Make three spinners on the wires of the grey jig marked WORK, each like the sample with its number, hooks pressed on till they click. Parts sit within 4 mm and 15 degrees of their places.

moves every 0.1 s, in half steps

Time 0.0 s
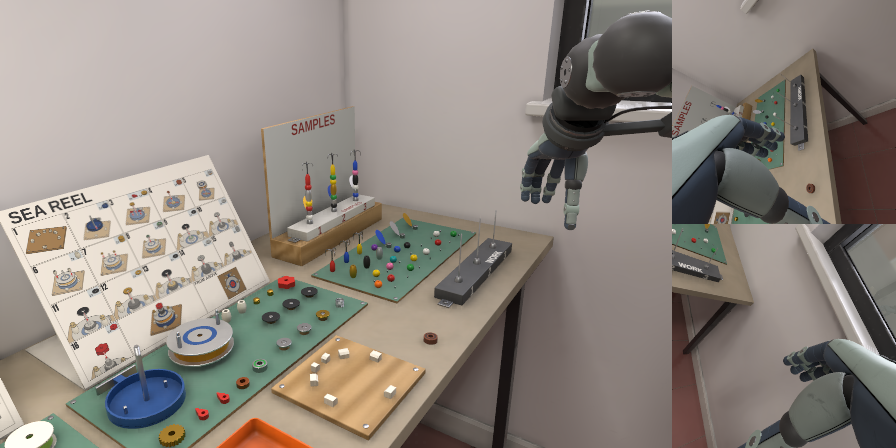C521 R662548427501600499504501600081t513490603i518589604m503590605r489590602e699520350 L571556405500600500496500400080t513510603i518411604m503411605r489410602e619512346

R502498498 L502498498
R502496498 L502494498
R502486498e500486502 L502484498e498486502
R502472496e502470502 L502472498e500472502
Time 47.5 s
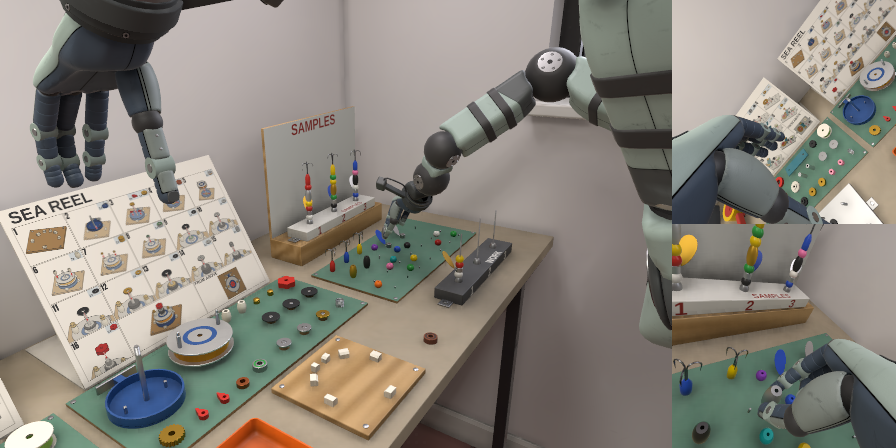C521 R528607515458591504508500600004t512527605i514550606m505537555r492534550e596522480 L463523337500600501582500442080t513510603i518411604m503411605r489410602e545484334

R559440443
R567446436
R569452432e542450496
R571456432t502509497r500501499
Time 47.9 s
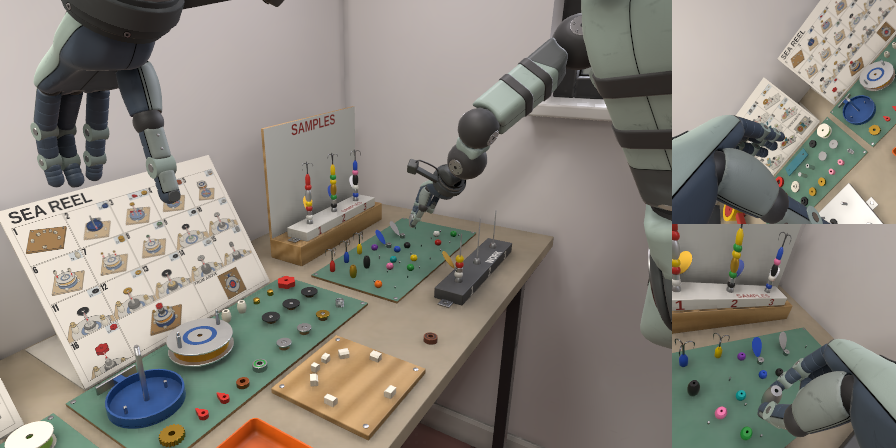C521 R542596501458591504508500600004t512527605i514550606m505538555r492535549e606509479 L464523337500600501582500442080t513510603i518411604m503411605r489410602e545484334

R570460430498500500500
R570464430
R565470437
R557478445
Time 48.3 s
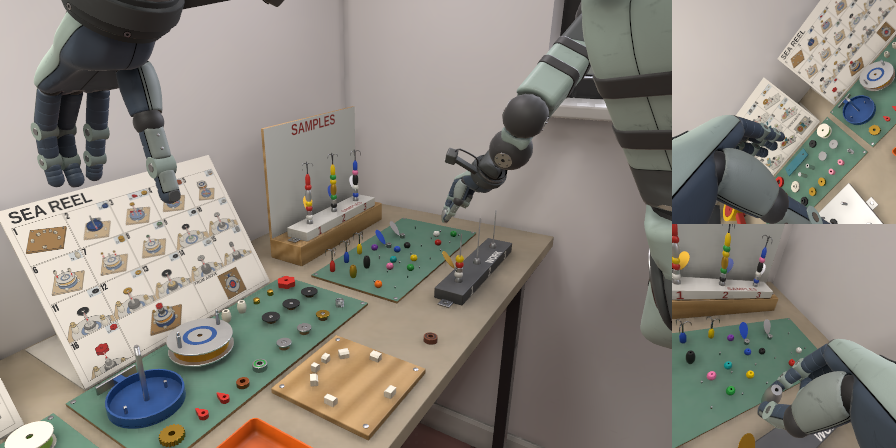C521 R556588486457590504508500600004t513527604i514550606m505538555r492536548e613499475 L464523337500600501582500442080t513510603i518411604m503411605r489410602e545484334

R544488458
R532496468
R519510483e487490479
R508518494e479496481
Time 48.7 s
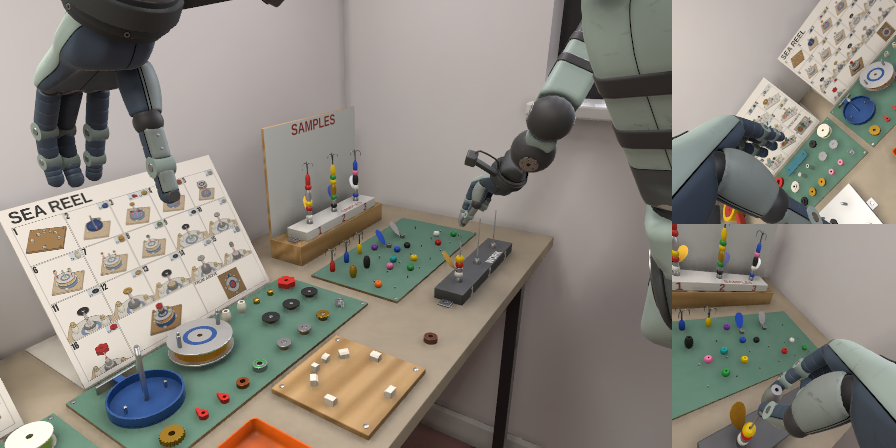C521 R562589481458591504508500600004t513527604i514550606m505538555r492536548e613495470 L464523337500600501582500442080t513510603i518411604m503411605r489410602e545484334

R502514500e485502491
hold
hold
hold
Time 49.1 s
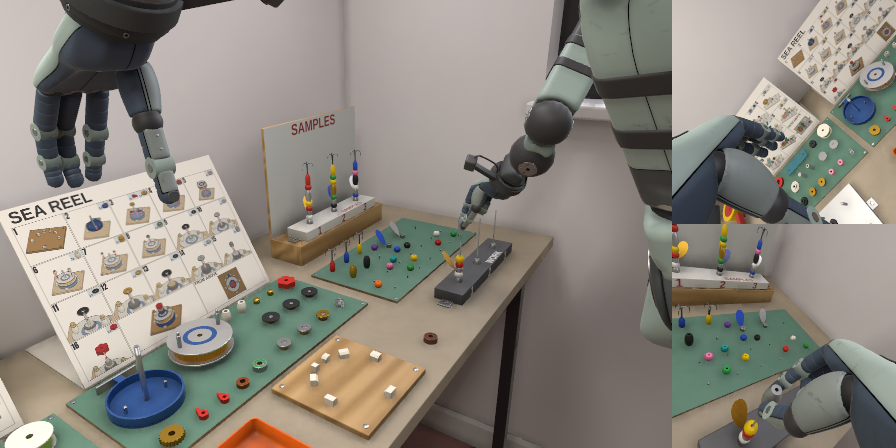C521 R562590481458591503508500600004t513527604i514550606m505538555r492536548e611495469 L464523337500600501582500442080t513510603i518411604m503411605r489410602e545484334

R504502500
R502506502502500500500
R502508502
R502508502
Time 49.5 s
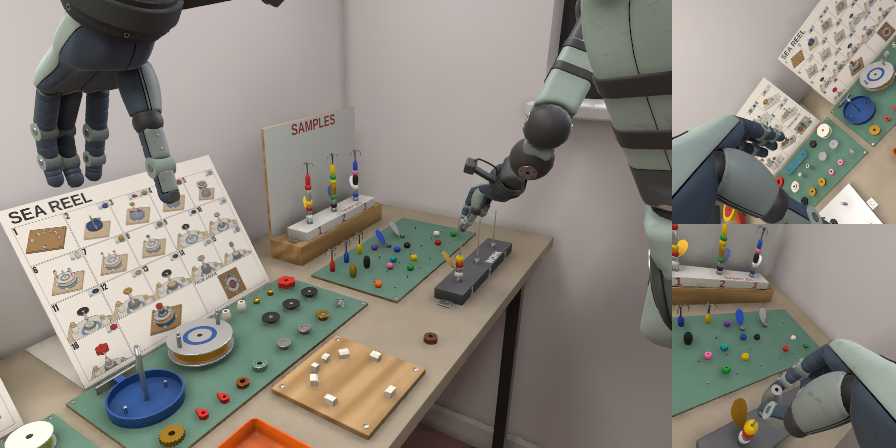C521 R562592481458591504508499600004t513527604i514550606m505538555r492536548e610495468 L464523337500600501582500442080t513510603i518411604m503411605r489410602e545484334

R504508500
R504508500t502509498
R504510500
R502514502
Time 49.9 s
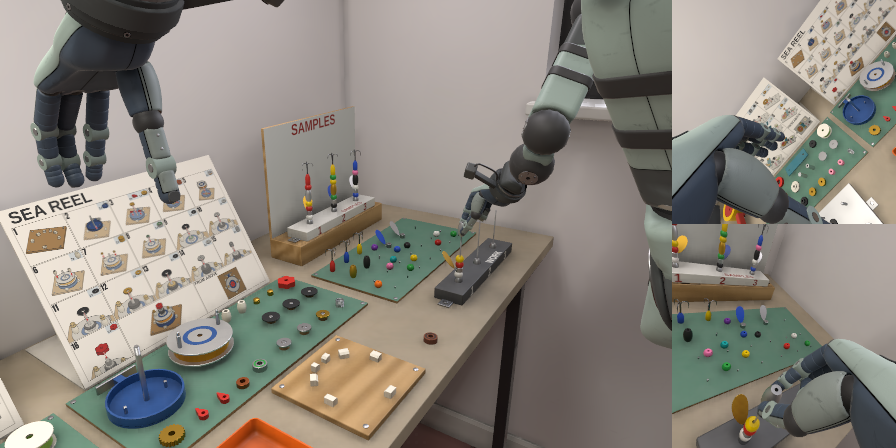C521 R562594481458591504508499600004t514527605i514550606m505538555r492536548e608497469 L464523337500600501582500442080t513510603i518411604m503411605r489410602e545484334

R502522502
R502528500
R502532500
R502532500
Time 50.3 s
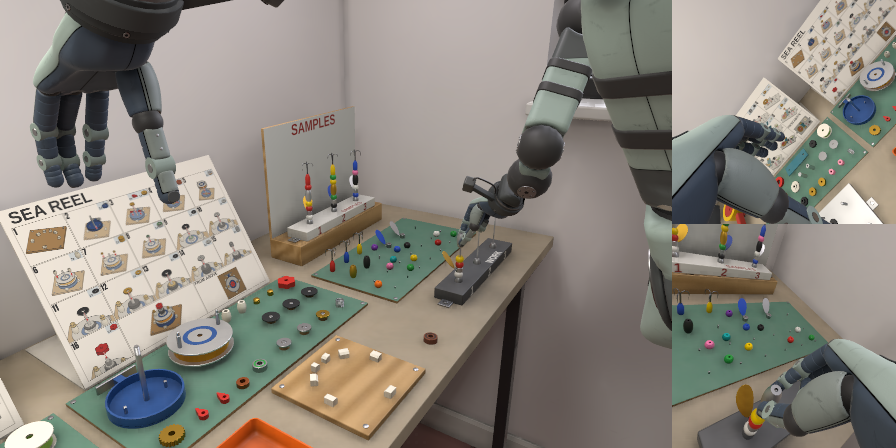C521 R562600481458591504508499600004t514527605i514550606m505538555r492536548e603501469 L464523337500600501582500442080t513510603i518411604m503411605r489410602e545484334

R504526500
R504518500
R502508500
hold
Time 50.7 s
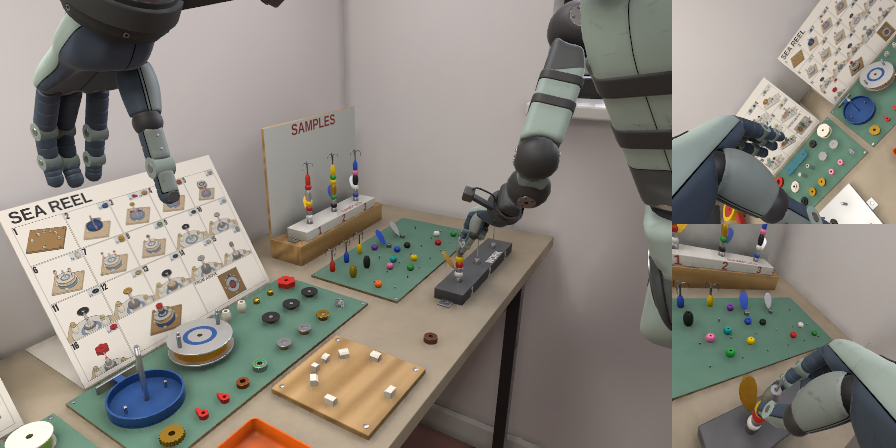C521 R562604481458591504508499600004t514527605i514550606m505538555r492536548e600504469 L464523337500600501582500442080t513510603i518411604m503411605r489410602e545484334

hold
R504502502t501507498i500493498
R502504502t500502499i500498499
Rt500499500i500501500
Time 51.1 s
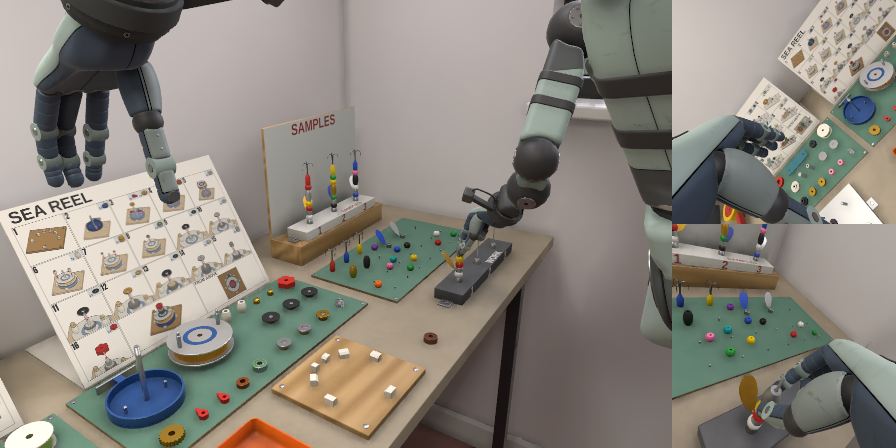C521 R562604481458591504508499600005t514526605i513550606m505538555r492536548e599504469 L464523337500600501582500442080t513510603i518411604m503411605r489410602e545484334

R502498500
R504486500i500501500
R504472502t500499500i500501500
R504452506t500497500i500503500
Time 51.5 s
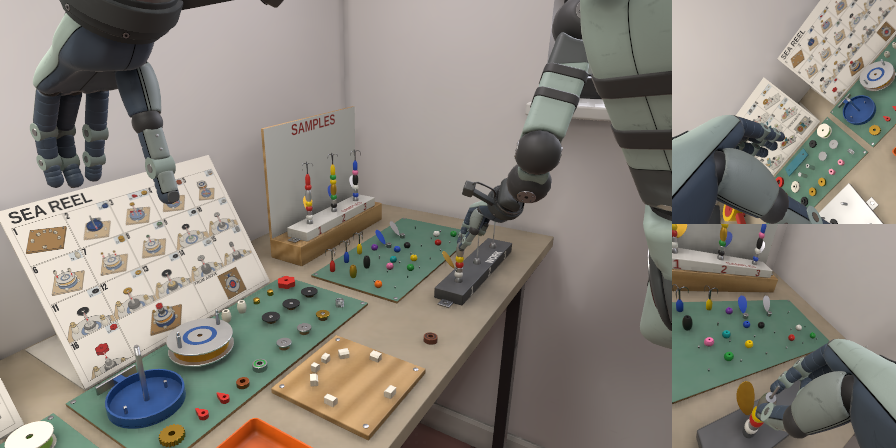C521 R562600481458591504508499600007t513525605i514551606m505538555r492536548e602502469 L464523337500600501582500442080t513510603i518411604m503411605r489410602e545484334

R503438514t500493500i500507500m500500502r500499502
R504442530t499495500i499507500r500499504e565474525
R503456548t499498500m500498504r500499505
R502480568m500500503r500499505
